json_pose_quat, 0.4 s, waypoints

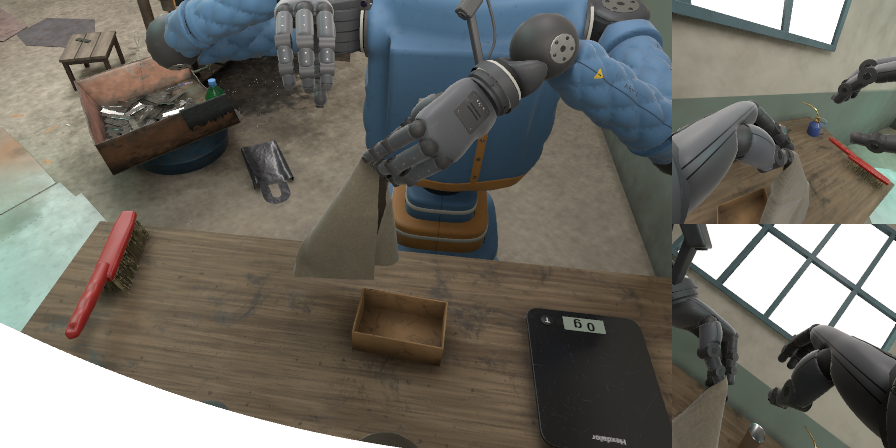R 542 -201 1186, 73 16 -67, 65 14 74, 42, tips 17 17 124, 26 76 124, 6 76 125, -15 76 121. L 576 -125 1116, -6 -75 -66, -97 19 -12, 0, tips 17 -39 124, 24 -51 125, 6 -47 125, -13 -48 121. Camera 1049 -83 1478, -69 -14 -71, -17 99 -4
{"right": {"position": [0.542, -0.201, 1.186], "rotation": [0.255, 0.575, 0.710, 0.317], "gripper": 0.042, "thumb": [0.017, 0.017, 0.124], "index": [0.026, 0.076, 0.124], "middle": [0.006, 0.076, 0.125], "ring": [-0.015, 0.076, 0.121]}, "left": {"position": [0.576, -0.125, 1.116], "rotation": [0.278, 0.561, -0.719, 0.302], "gripper": 0.000, "thumb": [0.017, -0.039, 0.124], "index": [0.024, -0.051, 0.125], "middle": [0.006, -0.047, 0.125], "ring": [-0.013, -0.048, 0.121]}}

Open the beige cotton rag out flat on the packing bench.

{"right": {"position": [0.541, -0.216, 1.186], "rotation": [0.250, 0.577, 0.712, 0.313], "gripper": 0.043, "thumb": [0.017, 0.018, 0.123]}, "left": {"position": [0.574, -0.126, 1.122], "rotation": [0.256, 0.562, -0.729, 0.295], "gripper": 0.001, "thumb": [0.019, -0.061, 0.115], "index": [0.023, -0.037, 0.119], "middle": [0.006, -0.041, 0.122], "ring": [-0.012, -0.048, 0.121]}}
